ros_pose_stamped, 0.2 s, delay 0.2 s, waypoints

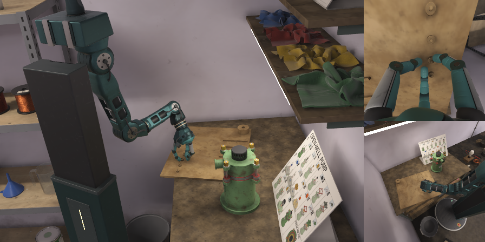R 376 -156 30, -1 1 -100, 31 95 1, 23, tips 0 -14 153, 26 15 156, -13 7 153. Base. Camera -928 -946 1041, 75 46 -47, 48 -87 -8
pose: {position: {x: 0.3763, y: -0.1562, z: 0.0300}, orientation: {x: -0.159, y: -0.987, z: -0.007, w: 0.005}}
gripper: {position: 0.0227}
thumb: {thumb_x: 0.0000, thumb_y: -0.0143, thumb_z: 0.1529}
index: {index_x: 0.0259, index_y: 0.0149, index_z: 0.1557}
middle: {middle_x: -0.0128, middle_y: 0.0074, middle_z: 0.1528}
base: {forward: 0.0000, left: 0.0000, turn_left: 0.000}

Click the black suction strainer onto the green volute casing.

pose: {position: {x: 0.4076, y: -0.2003, z: 0.0236}, orientation: {x: -0.150, y: -0.989, z: -0.001, w: -0.003}}
gripper: {position: 0.0005}
thumb: {thumb_x: 0.0000, thumb_y: -0.0145, thumb_z: 0.1529}
index: {index_x: 0.0005, index_y: 0.0000, index_z: 0.1473}
middle: {middle_x: -0.0120, middle_y: 0.0075, middle_z: 0.1527}
base: {forward: 0.0001, left: 0.0000, turn_left: 0.000}
